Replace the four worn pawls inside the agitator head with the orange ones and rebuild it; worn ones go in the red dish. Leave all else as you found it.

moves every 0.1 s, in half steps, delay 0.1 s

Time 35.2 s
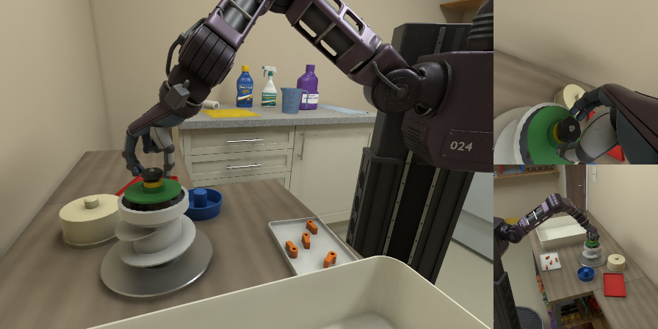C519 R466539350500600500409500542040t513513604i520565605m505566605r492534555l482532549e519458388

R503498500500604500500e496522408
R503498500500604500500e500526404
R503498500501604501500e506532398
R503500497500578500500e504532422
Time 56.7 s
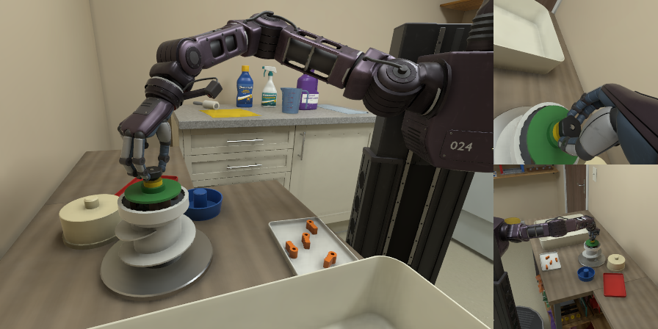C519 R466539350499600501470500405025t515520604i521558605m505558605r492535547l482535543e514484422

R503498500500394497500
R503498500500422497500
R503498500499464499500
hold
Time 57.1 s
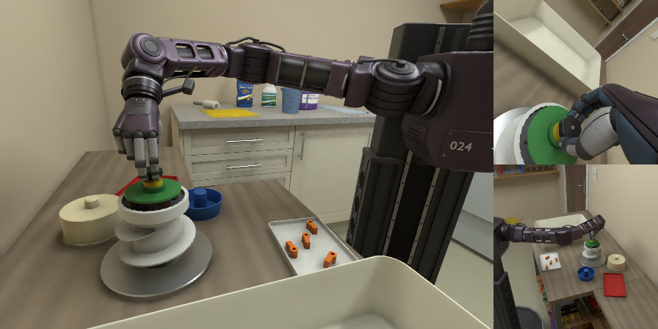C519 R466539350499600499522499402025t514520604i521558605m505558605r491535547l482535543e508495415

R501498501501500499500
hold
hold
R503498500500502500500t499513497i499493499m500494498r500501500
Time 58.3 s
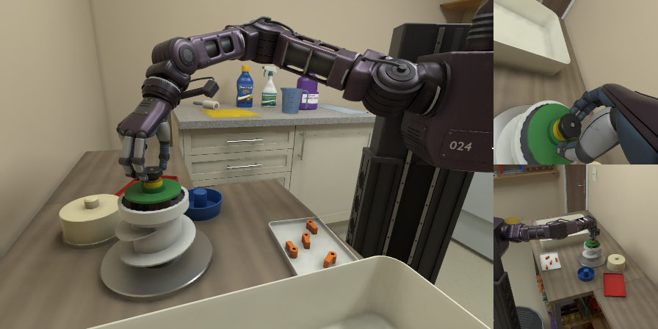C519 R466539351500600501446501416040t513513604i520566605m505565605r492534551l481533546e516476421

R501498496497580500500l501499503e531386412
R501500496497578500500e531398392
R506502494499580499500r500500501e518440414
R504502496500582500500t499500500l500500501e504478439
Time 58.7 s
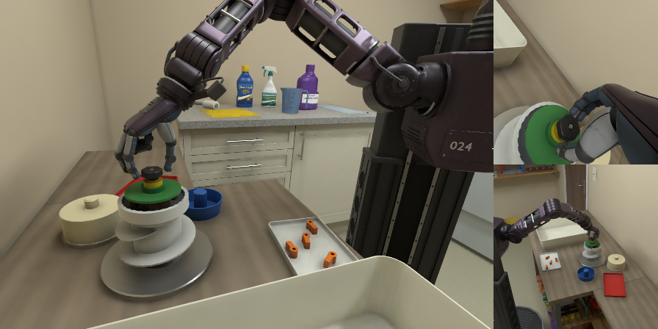C519 R466539349501600501407501462040t513513604i520565605m505565605r492533555l482532549e522456403

R500500500499588501500r500500501
R499498501499598501500
R500498500499604501500e494502421
R501500499500606500500
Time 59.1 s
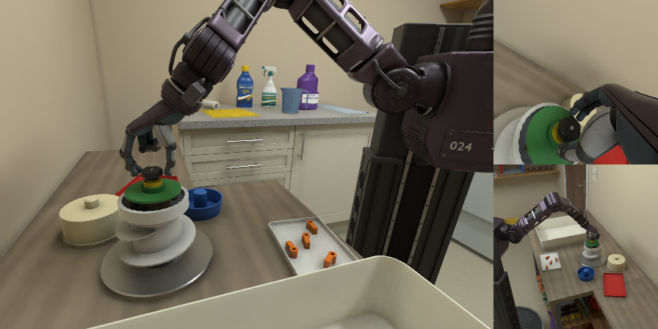C519 R466539350500600500405500530040t512513604i520565605m505565605r492533555l482532550e522455390

R501500499500606500500
R503500500500604500500e491528418
R503498503501604501500
R503498500501604501500e494540415
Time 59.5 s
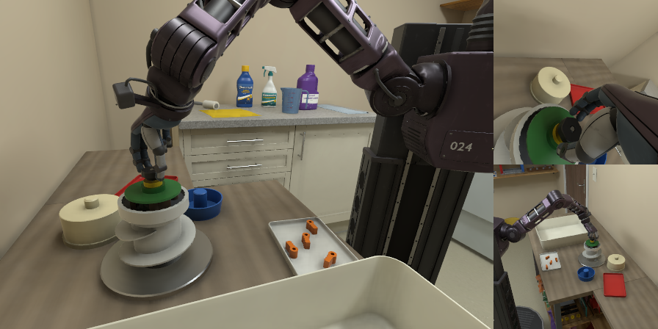C519 R466539350500600500442500582040t512513604i520565605m505565605r492533555l482532550e520460374

R503500500500586500500e500538424
R503500497499546499500
hold
hold
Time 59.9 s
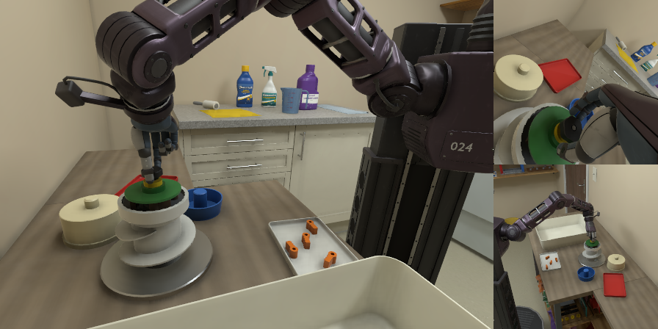C519 R466539349500600500479500598040t512513604i520565605m505565605r492533555l482532550e520465364

hold
hold
hold
Rt500505500i500495500m500495500
hold
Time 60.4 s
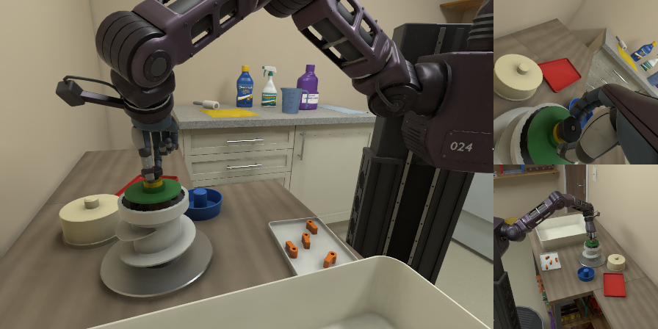C519 R466539350500600500478500598038t512514604i520565605m505565605r492533555l482532550e520465364

Rt500505500i500495500m500495500
Rt500504500i500495500m500495500
Rt500499500i500495500m500495500
Ri500495500m500497500
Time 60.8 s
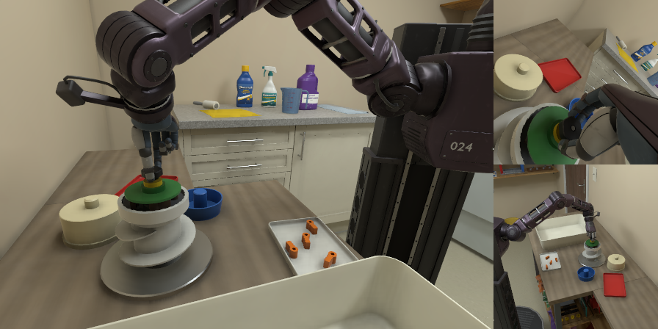C519 R466539350500600500478500598029t512517605i520559606m505559606r492533555l482532550e520465364

Rt501507499i500497499m500497499
Rt502518496i499494498m500494497r500500498l500501498
Rt502525493i499491497m500491496l501500498
Rm500490496r500500497l501501498
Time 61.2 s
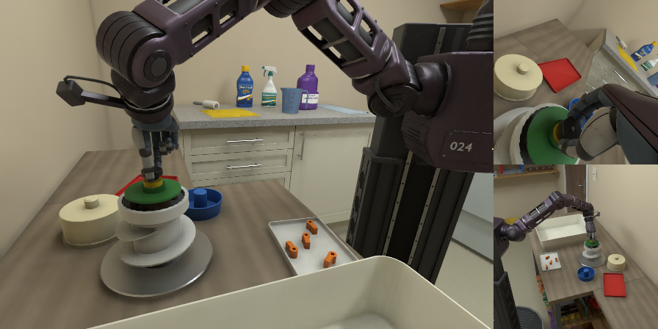C519 R466539350501600500478500598026t513519604i520558605m505558605r492533554l482533548e520465364

R501498501501480501500i498489497m500489496l501501498
R501498501501440501500r500500498l501500498
R503498503500406500500r500500498l500500498e507456569
R503496503499390499500e497464602
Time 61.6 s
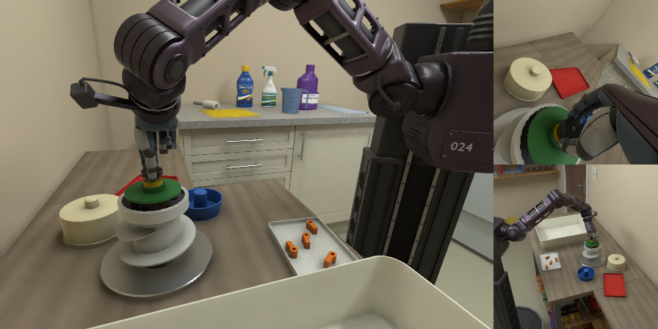C519 R466539349500600501445499584026t513519604i519557605m505558605r492533552l483533546e522460370

R501498501499388499500i499489497r500500498l500500498
R501498501499388501500
R503498500499388501500r500500498l500501498
R503498500500390500500e504498589
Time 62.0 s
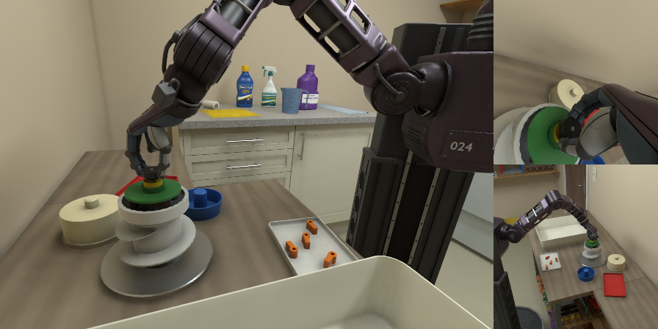C519 R466539349500600500402500519026t514519604i520557605m505558605r492533550l482533544e521455391

R501498501500398500500
R503498503501412501500t500523493r500501499l500501499
R501498501500424500500
R501498501500428500500e490530555
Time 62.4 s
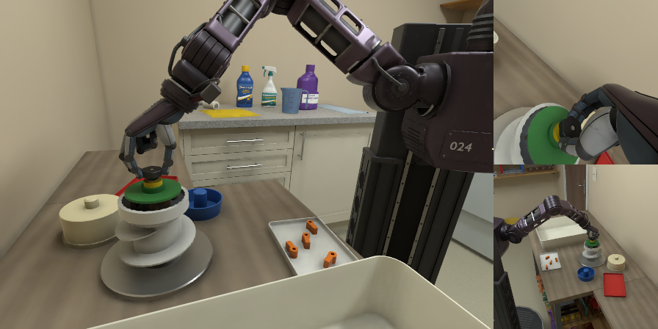C519 R466539349500600500413500451026t514520604i520558605m505558605r492534548l482535543e522458405

R500498503500428500500
R500498503501426501500t500522493r500501499
R500498503500420500500
R501500501501410499500
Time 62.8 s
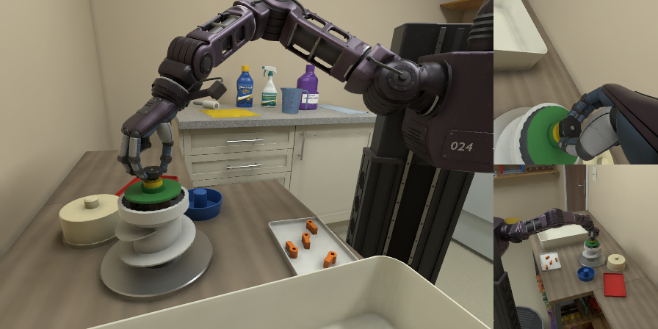C519 R466539350500600500444500417026t514520604i520558605m506558605r492535547l482535543e517474420

R503500500501400499500
R503498500501394499500
R503498500500398500500t498521493r499501500
R503498500500434500500
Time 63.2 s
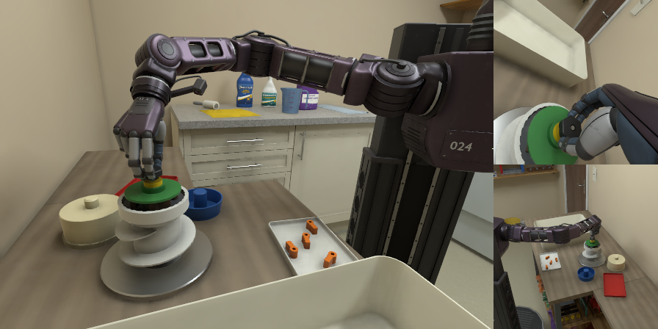C519 R466539350500600500511500401026t514520604i520558605m506558605r492535547l482535543e509493417

hold
R501498501501496499500
R501498501
Rt500521494i499489497
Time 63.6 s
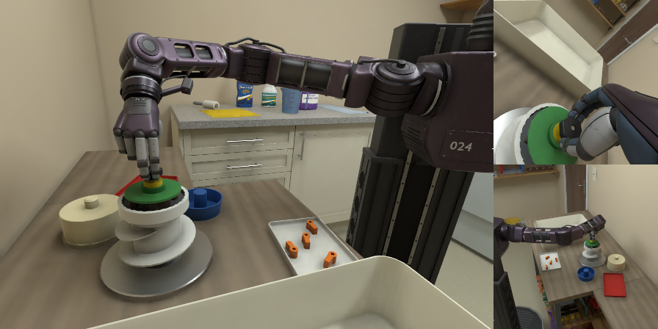C519 R466539350500600500522500402026t513520604i520558605m506558605r491536547l482535543e508495415

Rt500510498i500495499m500495499
R501498501500504500500t500499500i500501500m500501500
R501498501500514500500t500498500i499503500m500502500
R501498501500530500500t500496500i499504500m500504500
R503500500501556501500t500494500i499506500m500505500r500500501l500499502
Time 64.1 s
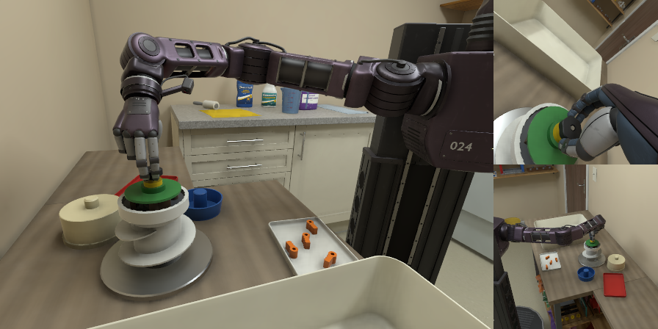C519 R466539350500600500516500401030t513518604i520560605m506561605r491536547l482535543e509493417

R503500500501582501500t500496500i500505500m500505500r501497503
R503498500500596500500m500503500r500498505l500498505e533420524
R503496500500598500500i500501500r500499503l500500503
R501498499500592500500r500500502l500500502
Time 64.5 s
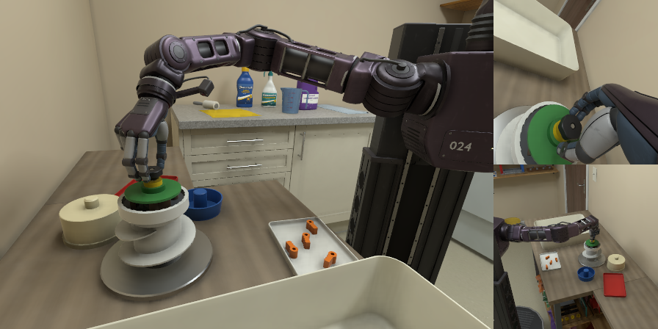C519 R466539351500600501452501412039t513513604i520566605m506566605r491534551l481533547e516478421

R501498496497584500500r500500502l501500501e531382424
R501500496497580500500l501500501
R506502494497580500500e524426402
R504502496500582500500r500500502l500500501e510468431
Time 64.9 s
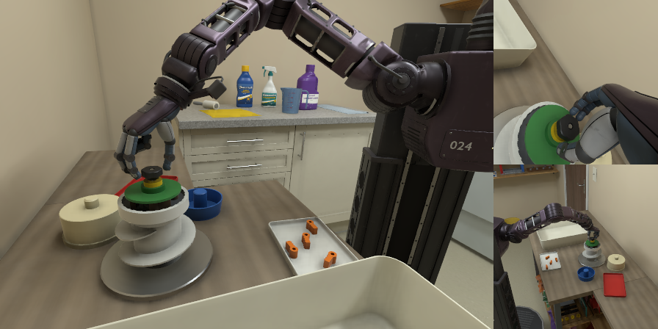C519 R466538350500600501416500446040t513513604i520565605m506566605r492534553l482533548e522456403

R500498500499588501500l500500501
R499498501499594501500l500500501
R500498500499600501500r500500501l500500501e486512441
R501500499500604500500
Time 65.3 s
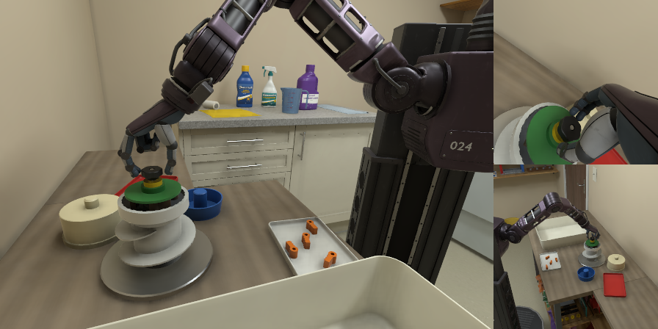C519 R466539350500600500400500506040t513513604i520565605m506566605r492533555l482533549e522455392

R503500500500606500500
R503500500500606500500e490524417
R503500500500606500500
R503500500501604501500e498534408
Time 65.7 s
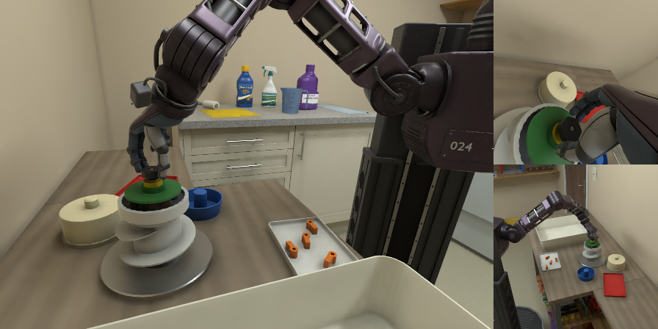C519 R466539350500600500431500572040t513513604i520565605m506566605r492533555l482533549e519460376

R503500503500594500500e504534411
R503498497500558500500
hold
hold
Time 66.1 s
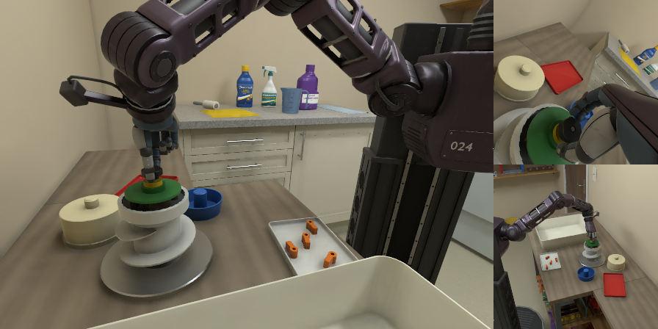C519 R466539349500600500478500598040t513513604i520565605m506566605r492533555l482533549e520465364

hold
Rt500501500i500499500m500498500l501499501
Rt500505500i500495500m500495500
Rm500495500
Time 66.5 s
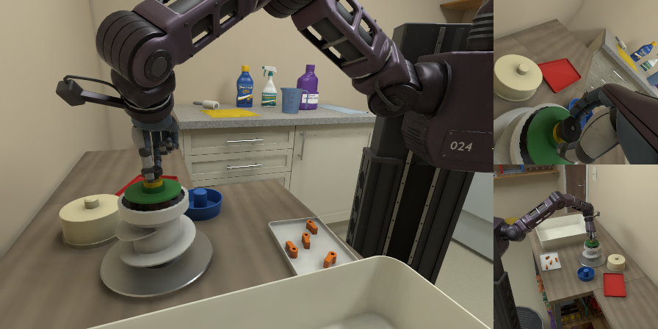C519 R466539349500600500478500598039t513514604i520565605m506565605r492533555l482533550e520465364

Ri500495500m500494500
Rt500504500i500495500m500494500
Rt500504500i500495500m500494500
Rt500499500i500495500m500500499
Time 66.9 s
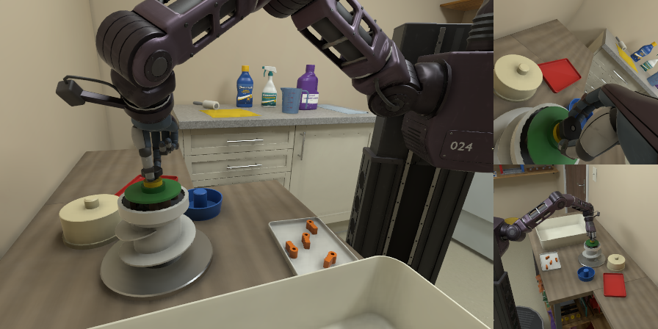C519 R466539350500600500478500598029t513517605i520558606m506559606r492533555l482532550e520465364

R503498500t500506499i500497499m499496498
Rt501515497i499494498m499493497r500500498l500500498
Rt502521495i499492498m499490497
Rt501516496i499493498m500492497r500500497l501500498
R501498501500474500500t501516496i499492498m500491497l501500498
R501498501500430500500r500500498
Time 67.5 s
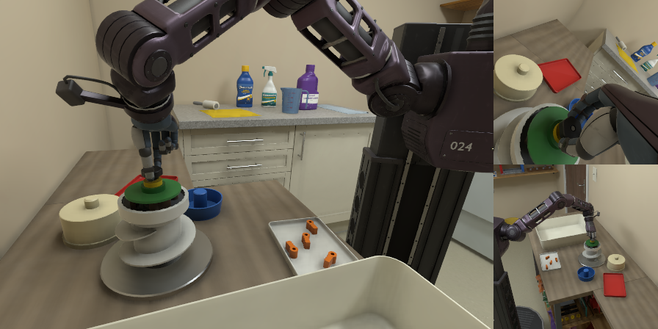C519 R466539349500600500477500597026t513519604i520558605m505558605r492533553l483533548e520464365

R503498503500400500500r500500498l500500498e510454572
R503498503500390500500t501517495i499492498m500491497r500500498l500500498e497468602
R501498501500388500500t500519495i499490498m500490497r500500498
R501498501499388501500t500522493i499489497m500489496r500500498l500500498
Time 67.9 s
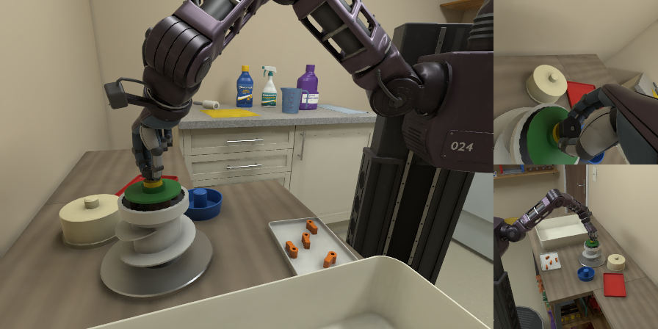C519 R466539350500600501421500561026t514519604i520558605m505558605r492533551l482533546e521457382

R503498500500388500500t500523493r500500498l500501498
R503498500500388500500r500501498e503500591
R503498500500398500500t499523493
R504498501500414500500
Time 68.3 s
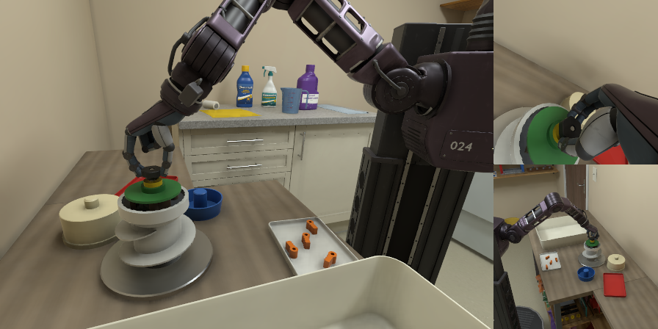C519 R466539349500600500401500486025t514519604i520557605m506558605r492533549l482534544e521456400

R503498503500426500500
R500498503500428500500
R500498503500428500500
R500498503500426500500t500521493m499488496r500501499l500501499
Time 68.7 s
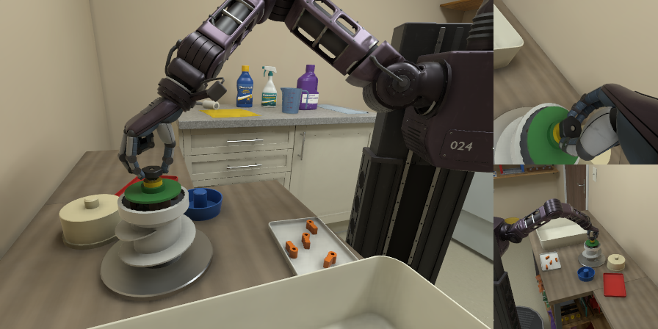C519 R466539349500600500422500437026t513520604i520558605m506558605r492534548l482534544e519464414

R500500503501418499500
R501500501501408499500
R501498501501398499500
R501498501501392499500i498488497r499501499l500501500
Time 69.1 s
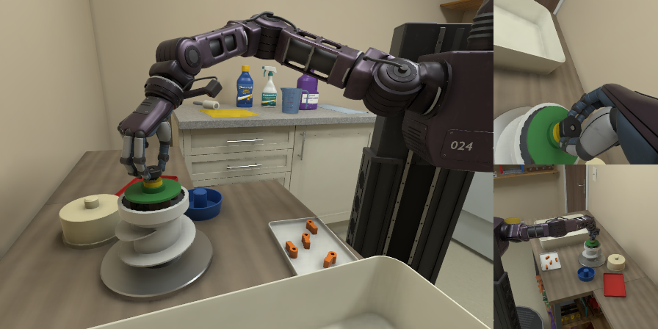C519 R466539350499600500471500404025t513520604i520558605m505558605r492535547l482535543e513487422

R501498501500408497500
R503498500499448499500
hold
R501498501501498499500
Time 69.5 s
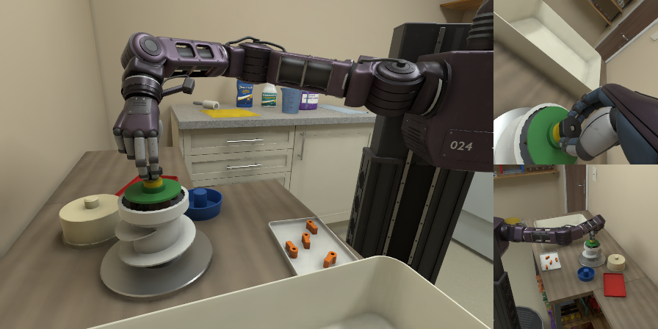C519 R466539349499600499522499402025t513519604i520558605m505558605r491536547l482536543e509494415

Rt499519495i499490497m500490497r500501500
Rt498515497i499492498m500491498
Rt499513497i499493498m500493498
R501498501500502500500t500505499i499497499m500497499
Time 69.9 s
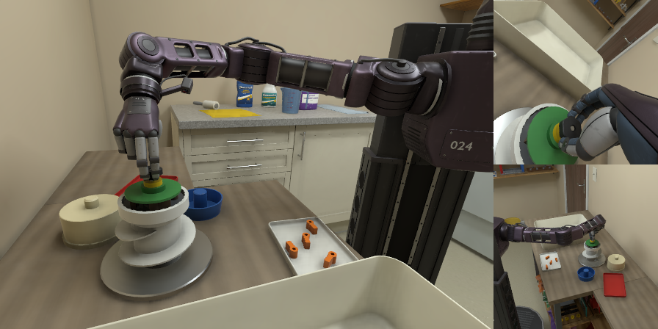C519 R466539349500600500522500402026t513519604i520558605m505558606r491536547l482536543e508495415

R501498501500506500500t500499500i500501500m500501500r500499500
R501498501501520499500t500497500i500503500m500503500
R501500501501536499500t500495500i500505500m500504500
R501500501501564501500t500494500i500507500m500506499r500499503l500500502
